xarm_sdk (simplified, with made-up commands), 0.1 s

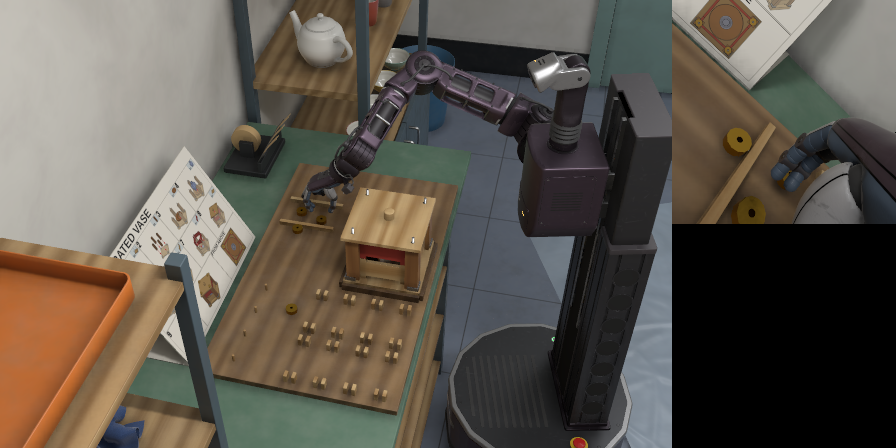R 600 -86 66, 0 0 -100, 97 -26 0, 35, tips 13 16 104, 20 63 105, 6 64 105, -8 34 55, -18 33 50. Base. Camera 491 1536 1468, 3 -74 -67, -100 -1 -4
arm.set_servo_cartesian([599.8, -85.7, 66.4, 179.7, 0.1, 75.1])
arm.set_gripper_position(372)
arm.move_thumb(12.6, 15.6, 104.0)
arm.move_index(20.3, 63.4, 104.9)
arm.move_middle(5.5, 63.5, 104.7)
arm.move_ring(-8.2, 34.2, 55.4)
arm.move_little(-18.0, 33.0, 50.1)
base.move(0.0, 0.0, 0.0)

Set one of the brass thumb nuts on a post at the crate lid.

arm.set_servo_cartesian([600.4, -85.2, 48.6, 179.8, 0.0, 75.1])
arm.set_gripper_position(369)
arm.move_thumb(12.8, 15.9, 104.0)
arm.move_index(20.2, 63.5, 104.9)
arm.move_middle(5.5, 63.3, 104.7)
arm.move_little(-17.8, 33.0, 50.3)
base.move(0.0, 0.1, 0.0)
